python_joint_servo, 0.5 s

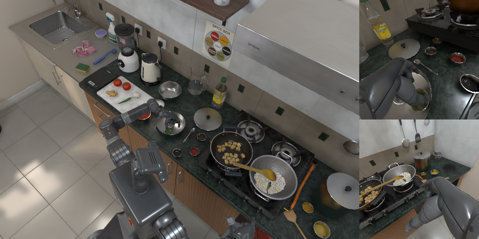R joints 3 63 60 141 89 -101 83, 299 -342 354, 40 58 -71, 82 -57 0, 72, tips 15 -12 123, 15 105 124, 6 44 75, -10 40 66, -22 39 60. L joints 11 62 -1 99 89 -65 3, 442 366 90, -9 -43 -90, -98 20 0, 42, tips 15 -8 124, 15 -85 126, 6 -43 74, -10 -40 66, -22 -39 59. Torso joints 293. Base. Camera -150 -412 1499, 38 46 -80, 81 -58 5
right.servo_j([0.059, 1.105, 1.056, 2.468, 1.552, -1.757, 1.450])
right.gripper.move(0.072)
right.move_thumb(0.015, -0.012, 0.123)
right.move_index(0.015, 0.105, 0.124)
right.move_middle(0.006, 0.044, 0.075)
right.move_ring(-0.010, 0.040, 0.066)
right.move_little(-0.022, 0.039, 0.060)
left.servo_j([0.187, 1.087, -0.013, 1.736, 1.547, -1.137, 0.057])
left.gripper.move(0.042)
left.move_thumb(0.015, -0.008, 0.124)
left.move_index(0.015, -0.085, 0.126)
left.move_middle(0.006, -0.043, 0.074)
left.move_ring(-0.010, -0.040, 0.066)
left.move_little(-0.022, -0.039, 0.059)
torso.move(0.293)
base.move(0.000, 0.000, 0.000)

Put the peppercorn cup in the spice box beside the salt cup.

right.move_index(0.015, 0.106, 0.124)
right.move_ring(-0.010, 0.041, 0.066)
right.move_little(-0.021, 0.039, 0.060)
left.servo_j([0.284, 1.043, -0.187, 2.012, 1.447, -1.209, 0.094])
left.gripper.move(0.041)
left.move_little(-0.021, -0.039, 0.059)
